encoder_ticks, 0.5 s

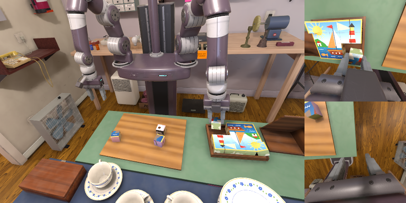R joints 20 12 23 134 0 12 154, 287 -272 901, 0 0 -100, 10 -99 0, 60. L joints 21 30 14 120 -30 16 -1, 363 335 871, -1 14 -99, -15 -98 -14, 38. Torso joints 692. Base. Camera 894 202 1357, -78 -22 -59, -20 98 -9
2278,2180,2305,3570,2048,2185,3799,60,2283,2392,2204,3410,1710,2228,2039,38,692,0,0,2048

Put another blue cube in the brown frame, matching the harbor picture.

2278,2180,2305,3570,2047,2184,3800,60,2298,2380,2301,3317,1514,2251,2351,0,692,0,0,2048
